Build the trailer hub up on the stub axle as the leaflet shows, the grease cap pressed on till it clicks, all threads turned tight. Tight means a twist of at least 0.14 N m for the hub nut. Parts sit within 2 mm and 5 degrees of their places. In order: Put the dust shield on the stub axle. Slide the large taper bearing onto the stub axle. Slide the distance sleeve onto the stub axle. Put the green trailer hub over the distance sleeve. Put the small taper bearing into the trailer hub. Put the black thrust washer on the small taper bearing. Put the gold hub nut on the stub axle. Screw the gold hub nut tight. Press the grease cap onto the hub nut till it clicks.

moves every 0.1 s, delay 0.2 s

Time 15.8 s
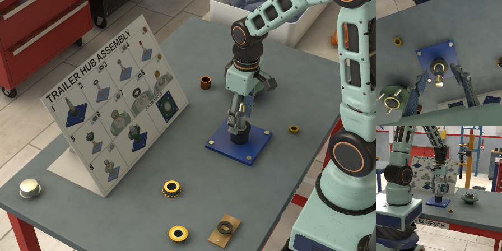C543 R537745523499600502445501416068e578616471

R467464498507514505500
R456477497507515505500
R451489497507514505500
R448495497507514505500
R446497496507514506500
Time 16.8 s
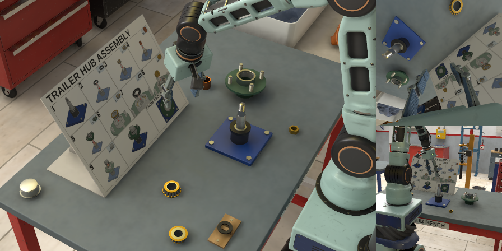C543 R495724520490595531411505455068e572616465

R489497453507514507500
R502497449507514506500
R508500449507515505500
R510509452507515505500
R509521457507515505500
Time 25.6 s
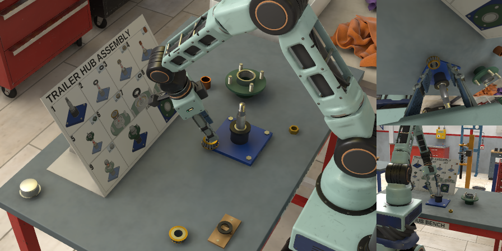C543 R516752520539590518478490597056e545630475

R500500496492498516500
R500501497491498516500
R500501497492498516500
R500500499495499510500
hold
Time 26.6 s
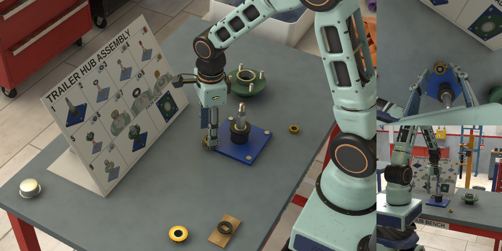C543 R515753517500600500475500597060e564621478

R500516500
R500509500
hold
hold
hold
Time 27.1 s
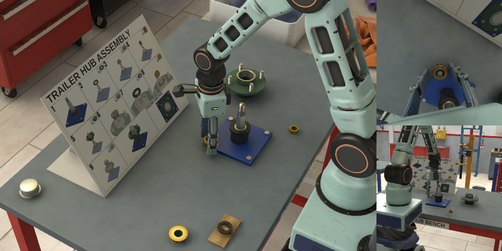C543 R516761517500600500480500598060e559624482

R500500500500500500460
R500500500500500500460
R500500500500500500460
R500500500500500500460
R500500500500500500490
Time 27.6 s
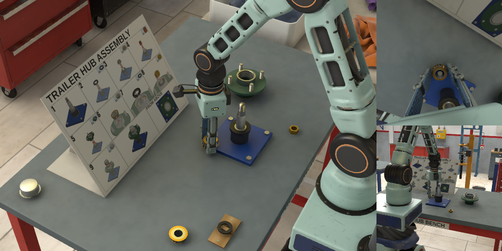C543 R516761517500600500480500598047e559624482

R500500500500500500490
R500500500500500500490
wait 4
R500488500500499500500
R500475500500497500500
R500462500500492500500
R500454500500487500500
R503450500500485499500
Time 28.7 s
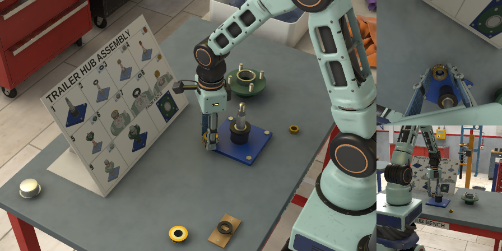C543 R516756517500600500478500597047e562622479

R509450501500484499500
R519455505500483500500
R529462507499483500500
R535475508499485499500
R536489508500488499500
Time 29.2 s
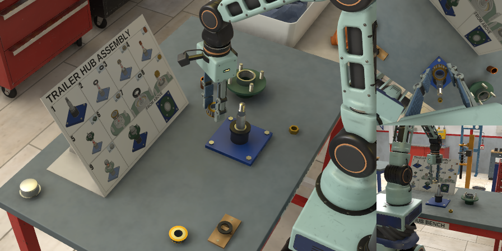C543 R520731518500600501451499587047e577616468

R528500507500491499500
R518506504500494499500
R508506502500497499500
hold
hold
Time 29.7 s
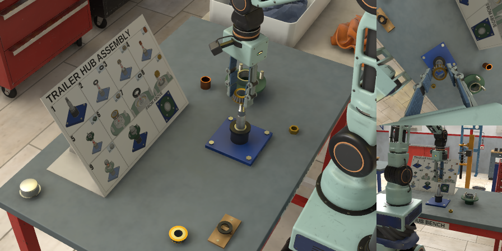C543 R536725521500600500434500575047e586614462

hold
R500504500
R500509500
R500514500
R500518500
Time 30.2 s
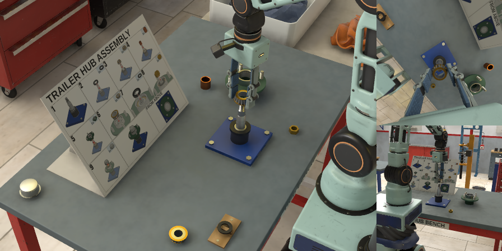C543 R536727522500600500433500574047e585614463

R500520500
R500520500
R500516500
R500512500
R500509500
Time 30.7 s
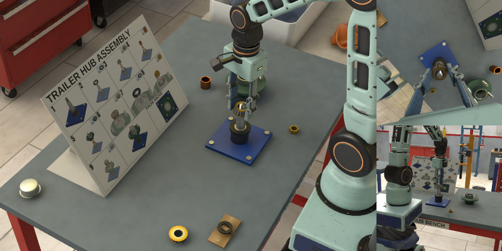C543 R536737522500600500433500574047e582615467

R500509500
R500512500
R500514501
R500513500
R500511500
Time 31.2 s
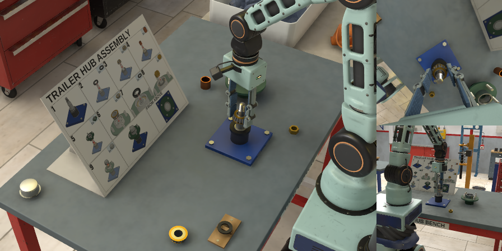C543 R536743522500600500433500574047e579616470

R500508500
R500505500
R500503500
R500502500
hold
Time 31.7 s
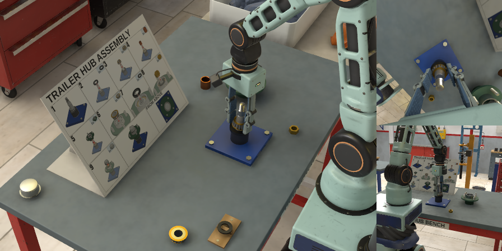C543 R536748522500600500433500575047e576617473

R500500500
hold
hold
R500500500500500500511
hold
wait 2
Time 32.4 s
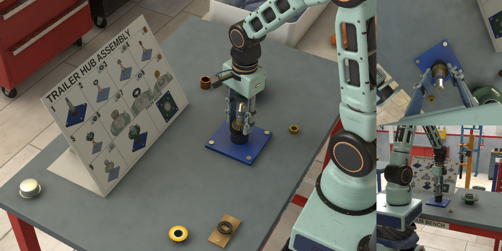C543 R536749522500600500433500574049e576617473

hold
hold
R500489500500498500500
R500477500500494500500
R500467500500489500500
R500463500500485500500
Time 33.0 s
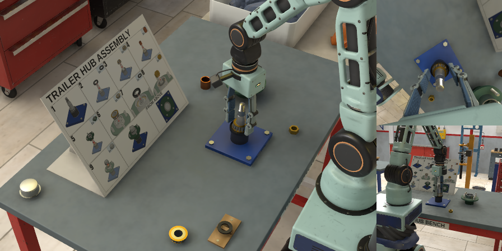C543 R536747522500600500432500574058e577617472

R499460503500483500500
R498462506500483500500
R495470517500483500500
R491479527499483499500
R489495533499483499500
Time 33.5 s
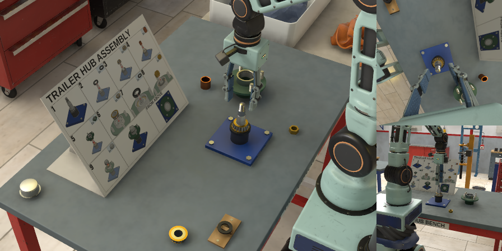C543 R536727523499600501415499553058e585614463

R488507536500483500500
R488514536501483500500
R488516536501483500500e483511533
R488516535501483500500
R489516535501483500500
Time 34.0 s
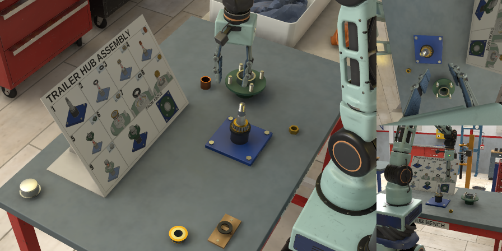C543 R530725540500600500403500522058e576617476

R488517534501483500500
R488517535501483501500
R488516536500483501500
R489516535501483500500
R488517534501483500500
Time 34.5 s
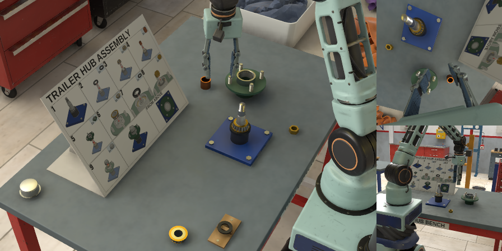C543 R524734560500600500401500490058e568626494

R488517534501483501500
R489519532501484501500
R491519528501485500500
R493519519501488500500
R496517511501492501500
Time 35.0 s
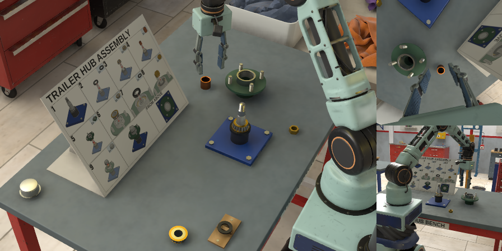C543 R518743579500600499409500458058e562640511

R498509505
R500502502
R500500500
hold
R500501500
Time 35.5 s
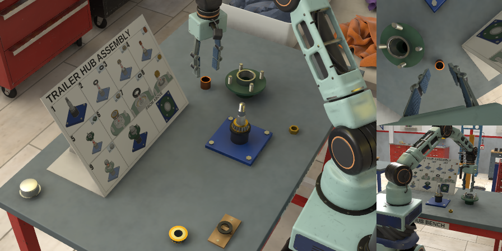C543 R516750585500600500415499447058e561646517

R499507499
R499514497500500499500
R499520497
R500522498
R500518499
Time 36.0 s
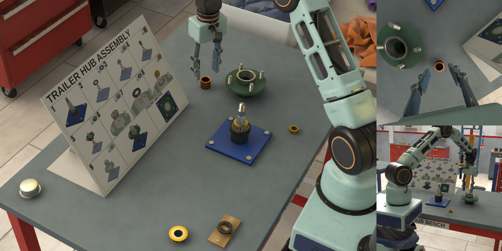C543 R516753584500600500415500447058e560647517

R500512500
R500507500
hold
hold
hold
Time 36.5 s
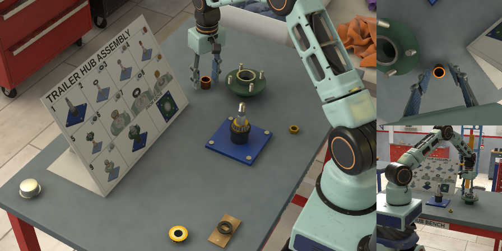C543 R516761584500600500415500447058e559650519

R500500500500500500460
R500500500500500500460
R500500500500500500460
R500500500500500500460
R500500500500500500466
hold
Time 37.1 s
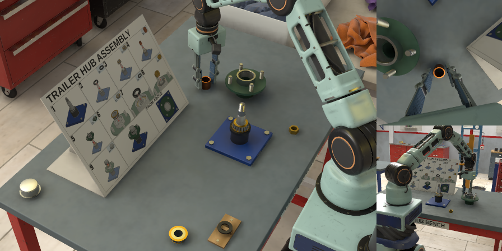C543 R516761584500600500415500447034e559650519

hold
hold
R500490498
R502479495
R505470486
R509468477
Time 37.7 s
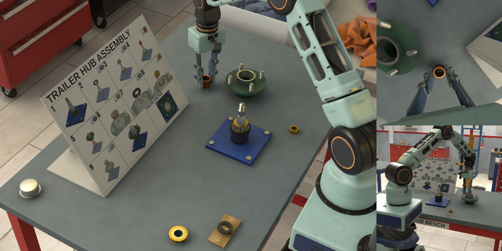C543 R516758583500600500415500447031e559649518

R512469468
R514473462
R514477460
R514478459
R515478459
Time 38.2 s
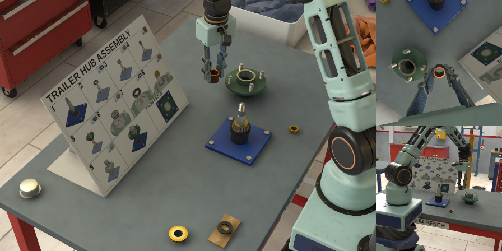C543 R522743567500600501415500447031e565634505

R516478459
R515478458499500500500
R515478458
R516479459
R515480461
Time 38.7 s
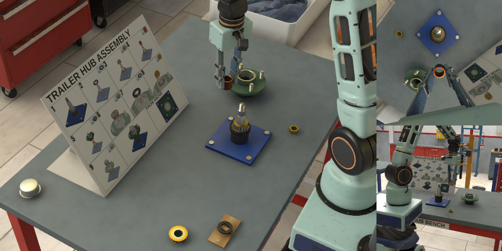C543 R529731545499600501415500447031e575620484

R513483464
R511487468
R508495476
R506502485
R503503493
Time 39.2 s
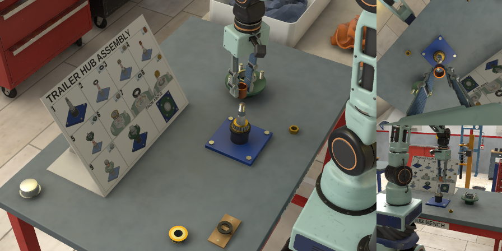C543 R537722525500600501415500447031e586614464

hold
hold
hold
R499504500
R498509501
R498516501
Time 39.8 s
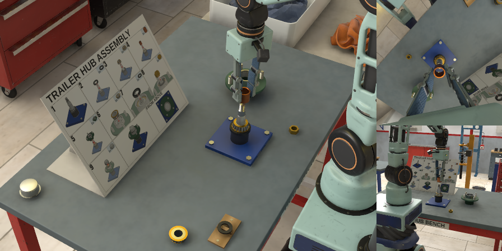C543 R538723522500600500415500447031e587614461

R499520500
R500520499
R500518500500500500500
R500514500
R500510500
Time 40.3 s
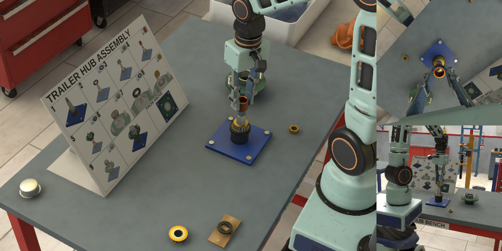C543 R537731522500600500415500447031e584614465

R500509500
R500509500
R500510500
R500511500
R499510500
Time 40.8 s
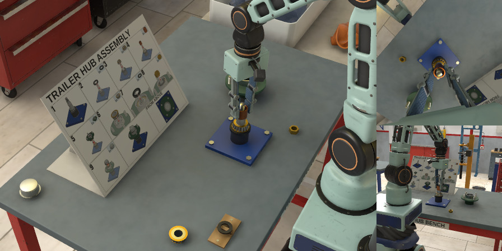C543 R537738522500600500415500447031e582615469

R499509501
R499505501
R499503501
hold
hold
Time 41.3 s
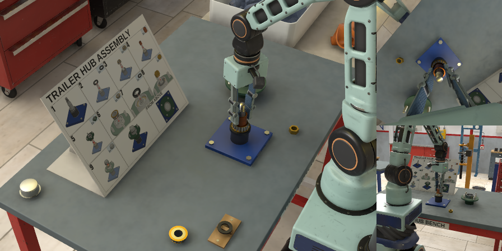C543 R537743522500600500415500447031e580616472

R500500500
hold
hold
hold
R500500500500500500513
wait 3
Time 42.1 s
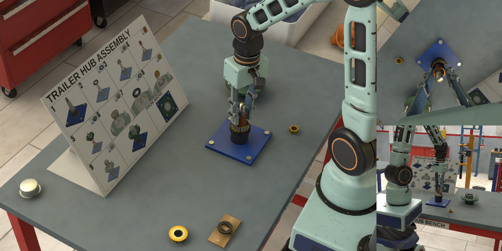C543 R537743522500600500415500447031e581616471

hold
hold
R499489500500499500540
R499475501500497500540
R501462504500495500540
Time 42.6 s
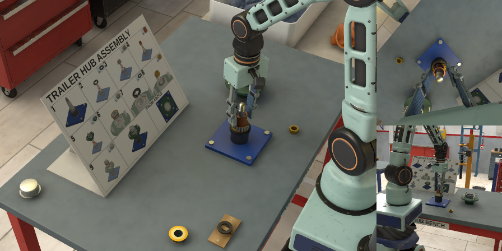C543 R537742522500600500415500447046e581616471

R502458511500492500540
R504468526499491500540
R506483541499491500540
R507502549499491499535
R507514550500490499500
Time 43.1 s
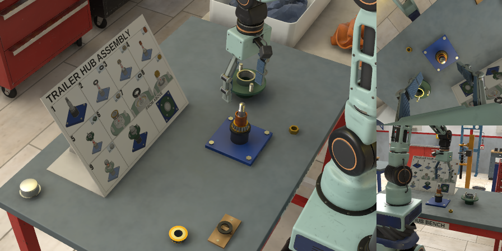C543 R538724530499600500423500437111e585614466

R508520551501490500500
R508520551501491500500
R508521551501491500500
R507522550501491500500
R507522543501492500500
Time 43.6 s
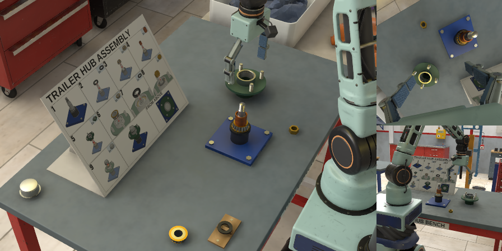C543 R542732558500600499436499424138e578620486

R506522537502492500500
R503520525502494500500
R502517514501497500500
R501510506
R500504501
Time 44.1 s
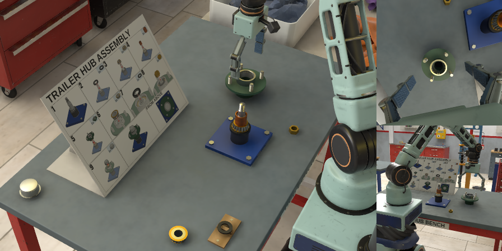C543 R546743577500600499447499415138e575631505

hold
hold
R500508499
R499518497501499501500
R499528498
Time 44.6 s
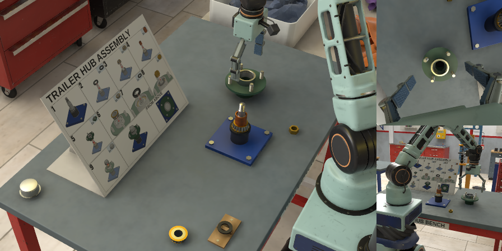C543 R546745578500600500447500415138e575632507

R500533499
R500534500
R500529500
R500522500
R500515500
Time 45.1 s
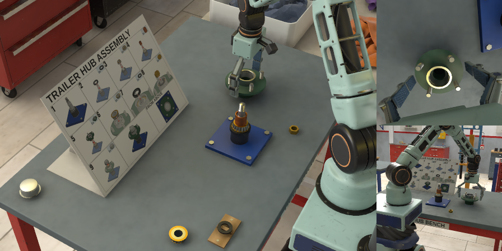C543 R545761577500600500448500415138e573637512

R500507500
hold
hold
R500500500501500500460
R500500500500500500460
R500499500500500500460
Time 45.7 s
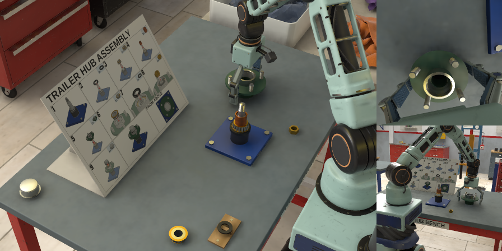C543 R545767577499600500448500415138e572640515

R500500500500500500460
R500500500500500500460
R500500500500500500490
R500500500500500500490
R499500500500500500490
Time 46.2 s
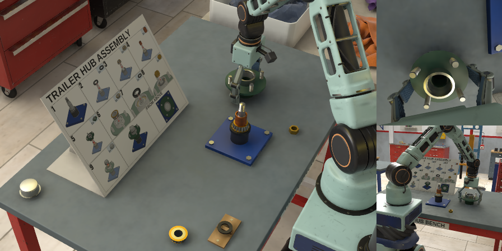C543 R546767577500600500448500415120e572640515

hold
hold
hold
R500500500
hold
hold
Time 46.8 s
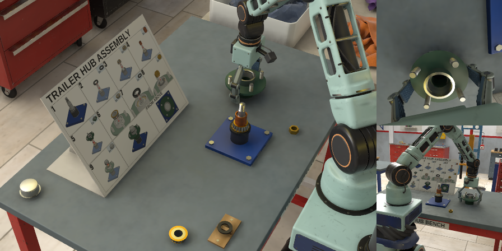C543 R545767577500600500448500415120e572640515

R500490500
R500478500
R499461501
R500449497
R499447491
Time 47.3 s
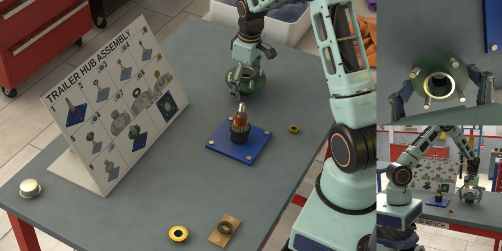C543 R545762577500600500448500415120e572638513

R497451482
R495459472
R495465464
R495474457
R494480454
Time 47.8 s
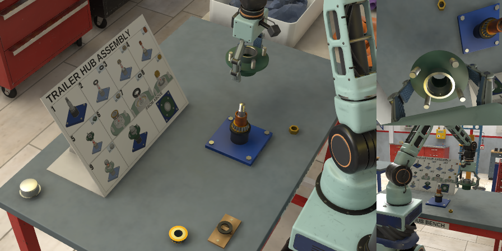C543 R544738567500600501447500415120e576627499

R493483453
R493483454
R493484454
R494485455
R494487459
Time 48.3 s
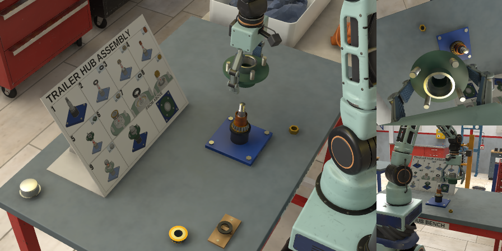C543 R540730542500600501447501415120e580617478

R495490464498499500500
R497497474
R498502484499500500500
R498501492
hold
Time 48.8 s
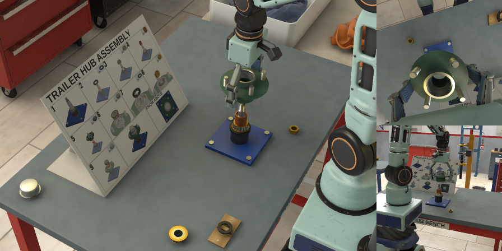C543 R537727524500600500448500414120e585614464

hold
hold
R501501501
R501507501
R501513501
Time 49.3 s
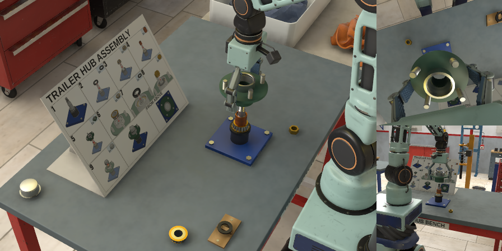C543 R537728523500600500448500415120e585614464

R501516500
R501518499
R500518499
R500517500
R501515500
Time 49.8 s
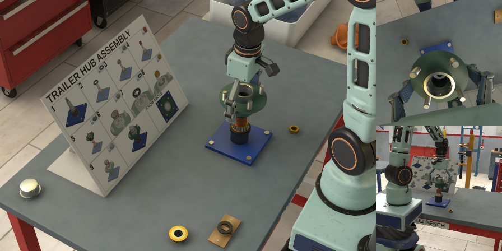C543 R537738523500600500448500415120e583615469

R501513500
R500511499
R500509500
R500506500
R500504500
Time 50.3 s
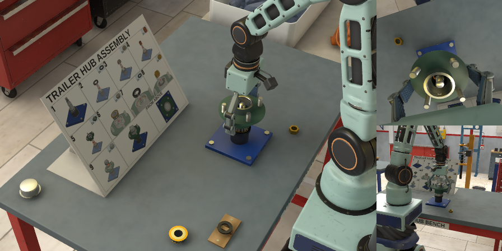C543 R537748523500600500448500415120e579617475

R500503500
R501502500
R501499500
R501499500
hold
